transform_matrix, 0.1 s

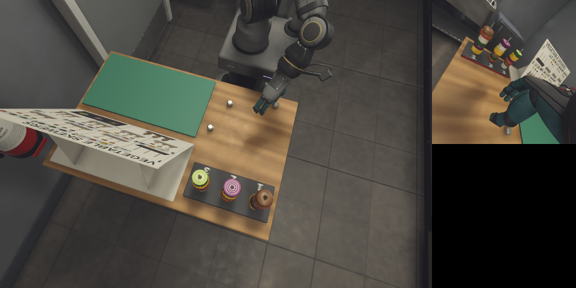R 415 128 123, 1 0 -100, 86 -52 1, 36, tips 13 15 104, 18 64 105, 3 64 105. Base. Camera 771 81 690, -33 -10 -94, -32 95 1
matrix: 0.516 0.857 0.007 0.415 0.857 -0.516 0.001 0.128 0.005 0.006 -1.000 0.123; gripper: 0.036; thumb: 0.013 0.015 0.104; index: 0.018 0.064 0.105; middle: 0.003 0.064 0.105
base: 0.000 0.000 0.000

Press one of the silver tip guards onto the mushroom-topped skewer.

matrix: 0.516 0.857 0.000 0.366 0.857 -0.516 0.002 0.148 0.002 -0.001 -1.000 0.086; thumb: 0.013 0.016 0.105
